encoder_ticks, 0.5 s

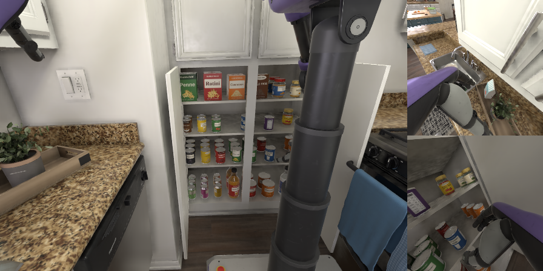R joints -33 14 -33 46 139 81 70, -221 -696 593, 40 -78 -48, -89 -46 1, 93, tips 26 22 218, 37 141 220, 7 141 219, -22 142 213, -48 146 191. L joints 84 29 -88 110 -130 94 -20, 783 100 1280, 39 -47 -79, -40 -86 32, 168, tips 26 19 216, 37 -182 218, 7 -183 219, -22 -184 213, -49 -181 180. Torso joints 756. Camera 338 549 1301, 0 -92 -39, -100 1 -3
1672,2212,1667,2570,3625,2966,2842,93,26,22,218,37,141,220,7,141,219,-22,142,213,-48,146,191,3004,2378,1048,3295,573,3114,1826,168,26,19,216,37,-182,218,7,-183,219,-22,-184,213,-49,-181,180,756

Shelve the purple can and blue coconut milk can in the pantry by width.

1675,2207,1664,2560,3616,2969,2854,94,26,22,218,37,141,220,7,141,219,-22,142,213,-48,145,191,3005,2378,1048,3298,573,3116,1828,168,26,19,216,37,-182,218,7,-183,219,-22,-184,213,-49,-181,180,756
